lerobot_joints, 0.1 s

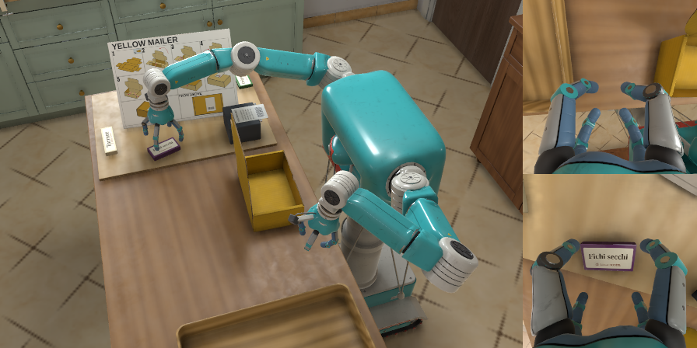R joints 109 39 -114 36 -50 84 41, 653 -290 83, 6 2 -100, -87 48 -4, 107, tips 0 -60 123, 60 0 123, 0 60 123, -60 0 123. L joints 94 100 -56 129 -62 89 11, 351 315 172, 20 -14 -97, 68 -69 24, 46, tips 0 29 123, 30 0 123, 0 -30 123, -29 0 123. Torso joints 324. Base. Camera 704 1088 1329, -18 -65 -73, -96 29 -2
{"right_j1.pos": 109.5, "right_j2.pos": 38.8, "right_j3.pos": -113.8, "right_j4.pos": 35.7, "right_j5.pos": -50.4, "right_j6.pos": 83.8, "right_j7.pos": 41.4, "right_grip.pos": 85, "right_thumb_x.pos": 0.0, "right_thumb_y.pos": -59.9, "right_thumb_z.pos": 123.4, "right_index_x.pos": 60.2, "right_index_y.pos": 0.0, "right_index_z.pos": 123.5, "right_middle_x.pos": 0.0, "right_middle_y.pos": 60.1, "right_middle_z.pos": 123.4, "right_ring_x.pos": -60.4, "right_ring_y.pos": 0.0, "right_ring_z.pos": 123.3, "left_j1.pos": 94.4, "left_j2.pos": 99.6, "left_j3.pos": -56.0, "left_j4.pos": 128.6, "left_j5.pos": -62.2, "left_j6.pos": 88.8, "left_j7.pos": 11.0, "left_grip.pos": 36, "left_thumb_x.pos": 0.0, "left_thumb_y.pos": 29.2, "left_thumb_z.pos": 123.3, "left_index_x.pos": 30.0, "left_index_y.pos": 0.0, "left_index_z.pos": 123.2, "left_middle_x.pos": 0.0, "left_middle_y.pos": -29.7, "left_middle_z.pos": 122.8, "left_ring_x.pos": -29.5, "left_ring_y.pos": 0.0, "left_ring_z.pos": 122.9, "t1.pos": 324.0, "forward.pos": 0.0, "left.pos": 0.0, "turn_left.pos": 0.0}

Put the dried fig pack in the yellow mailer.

{"right_j1.pos": 108.1, "right_j2.pos": 38.0, "right_j3.pos": -113.6, "right_j4.pos": 34.4, "right_j5.pos": -50.5, "right_j6.pos": 83.1, "right_j7.pos": 40.8, "right_grip.pos": 79, "right_thumb_x.pos": 0.0, "right_thumb_y.pos": -53.9, "right_thumb_z.pos": 123.4, "right_index_x.pos": 56.2, "right_index_y.pos": 0.0, "right_index_z.pos": 123.5, "right_middle_x.pos": 0.0, "right_middle_y.pos": 56.1, "right_middle_z.pos": 123.4, "right_ring_x.pos": -55.4, "right_ring_y.pos": 0.0, "right_ring_z.pos": 123.3, "left_j1.pos": 94.4, "left_j2.pos": 99.5, "left_j3.pos": -56.0, "left_j4.pos": 128.6, "left_j5.pos": -62.3, "left_j6.pos": 88.8, "left_j7.pos": 11.0, "left_grip.pos": 36, "left_thumb_x.pos": 0.0, "left_thumb_y.pos": 29.3, "left_thumb_z.pos": 123.3, "left_index_x.pos": 29.9, "left_index_y.pos": 0.0, "left_index_z.pos": 123.2, "left_middle_x.pos": 0.0, "left_middle_y.pos": -30.1, "left_middle_z.pos": 122.6, "left_ring_x.pos": -29.6, "left_ring_y.pos": 0.0, "left_ring_z.pos": 122.9, "t1.pos": 323.9, "forward.pos": 0.0, "left.pos": 0.0, "turn_left.pos": 0.0}
